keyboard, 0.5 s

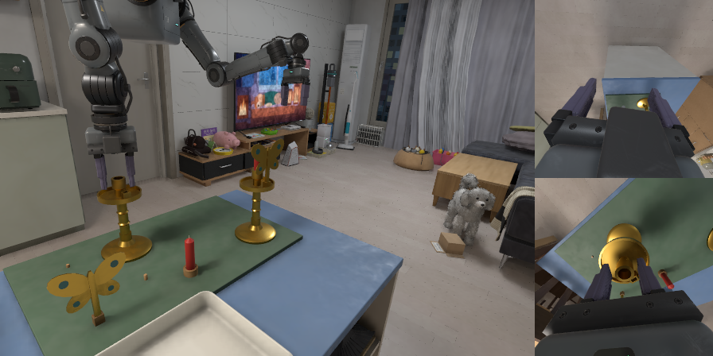R -330 262 650, 0 100 0, 91 0 41, 46. L 107 124 1194, -2 98 -17, 64 -12 -76, 94. Base. Camera 456, 2 34 94, 100 -5 0

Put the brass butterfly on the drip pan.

R> r11 s1 q8
